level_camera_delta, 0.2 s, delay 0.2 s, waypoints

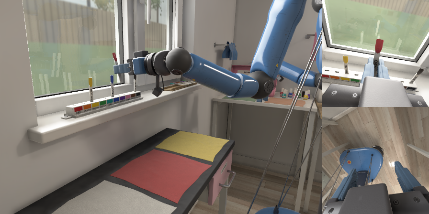R 607 258 1316, -4 100 -3, 69 5 72, 87. L -140 48 769, -86 14 50, 50 0 86, 11. Base. Camera 1163, 0 23 97, 100 0 0

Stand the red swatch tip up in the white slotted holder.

R500500500500500500500 L471496457505499507498 B500500500
